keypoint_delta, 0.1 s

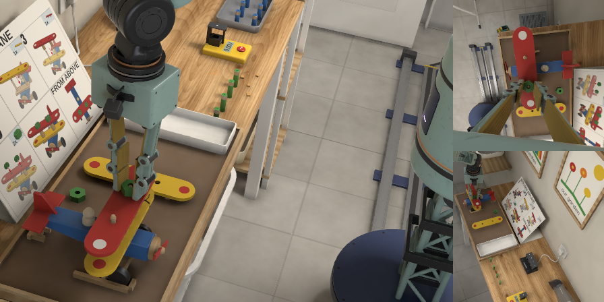R -64 891 999, 0 100 0, -87 0 50, 28. Camera 1076, 7 63 78, 99 -12 0

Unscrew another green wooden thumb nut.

R500500500494500518506500482
